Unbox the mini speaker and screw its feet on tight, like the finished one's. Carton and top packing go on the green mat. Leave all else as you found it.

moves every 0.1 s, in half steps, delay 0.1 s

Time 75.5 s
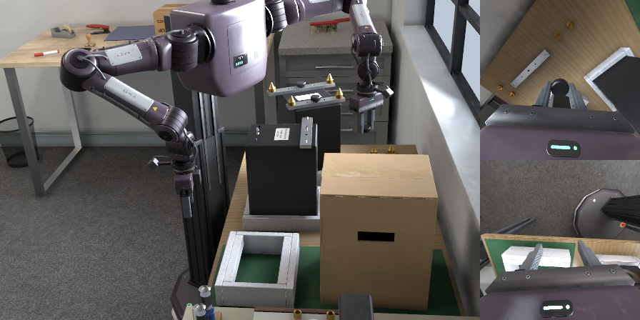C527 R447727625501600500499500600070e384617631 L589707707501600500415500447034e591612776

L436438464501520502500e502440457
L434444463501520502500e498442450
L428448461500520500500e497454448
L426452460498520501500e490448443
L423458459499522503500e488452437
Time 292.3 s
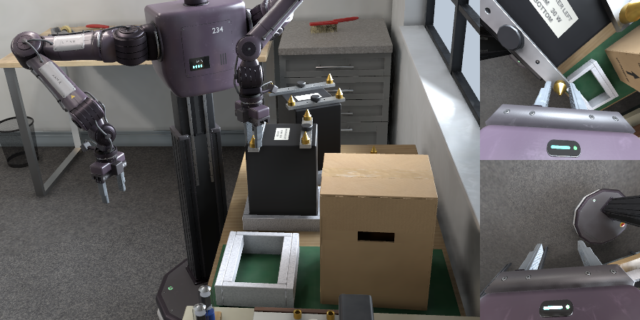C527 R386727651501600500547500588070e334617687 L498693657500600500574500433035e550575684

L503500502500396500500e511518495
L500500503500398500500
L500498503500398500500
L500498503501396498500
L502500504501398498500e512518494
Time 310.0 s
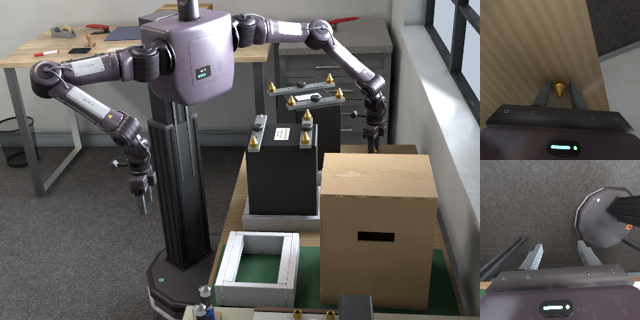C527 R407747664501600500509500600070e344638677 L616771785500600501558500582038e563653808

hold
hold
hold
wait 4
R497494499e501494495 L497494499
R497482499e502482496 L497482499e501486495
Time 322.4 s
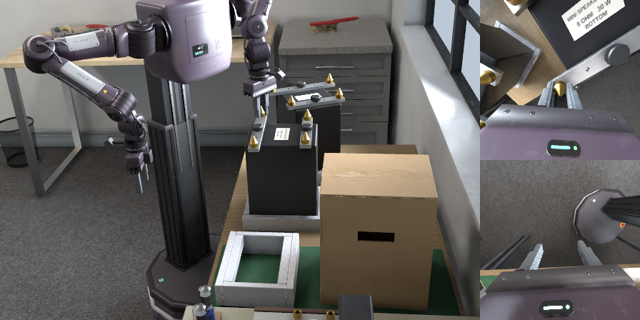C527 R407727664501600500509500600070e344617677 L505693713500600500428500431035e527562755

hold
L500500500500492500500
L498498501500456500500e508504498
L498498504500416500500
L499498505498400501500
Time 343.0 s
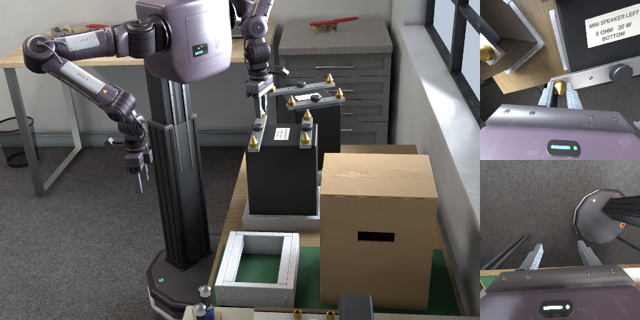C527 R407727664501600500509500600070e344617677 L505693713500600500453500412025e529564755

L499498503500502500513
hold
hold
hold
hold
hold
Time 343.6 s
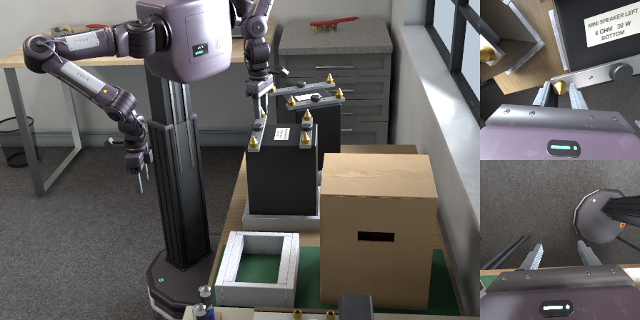C527 R407727664501600500509500600070e344617677 L505693713500600500452500412038e529564755

hold
L500492504
L500480504
L499464503
L500452500500500500522
L506446491
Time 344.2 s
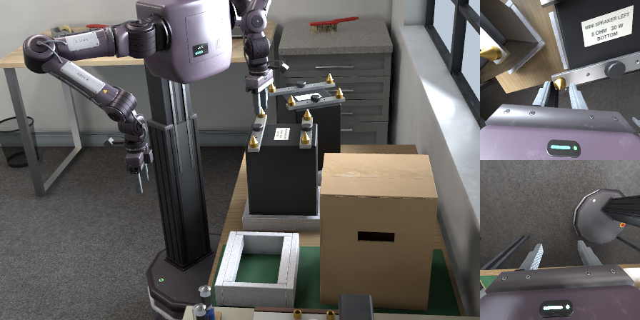C527 R407727664501600500509500600070e344617677 L505686713500600500452500412038e529560761

L513448483e512494530
L520452467e513500518
L527456456
L531456448500500500500
L531458448
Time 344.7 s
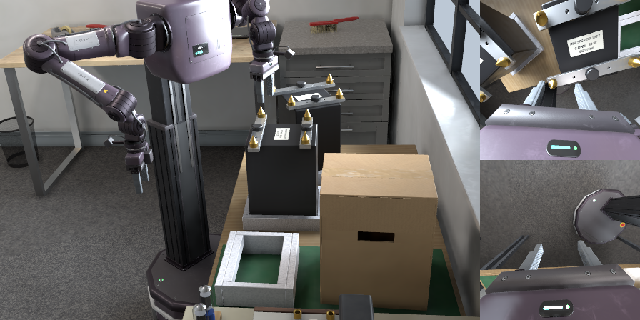C527 R407727664501600500509500600070e344617677 L511673703500600500452500412060e529559765

L528460450
L527464456
L521474469
L514484480
L506492491
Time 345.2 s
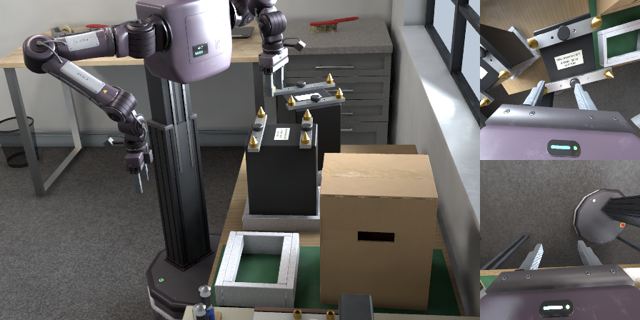C527 R407727664501600500509500600070e344617677 L517665692500600500452500412060e526558762

hold
hold
hold
hold
hold
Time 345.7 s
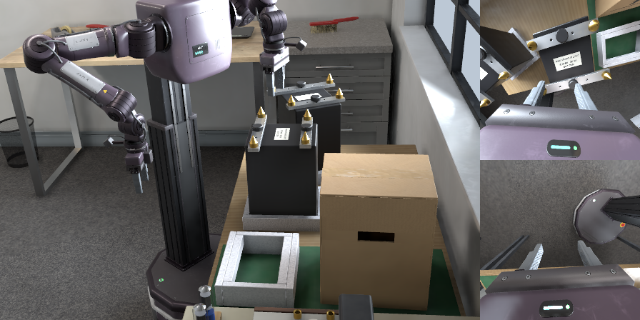C527 R407727664501600500509500600070e344617677 L518664691500600500452500412060e526558762

hold
hold
hold
hold
hold
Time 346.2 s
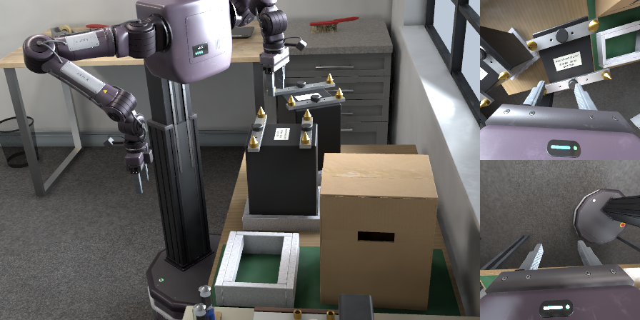C527 R407727664501600500509500600070e344617677 L518664691500600500452500412060e526558762

done
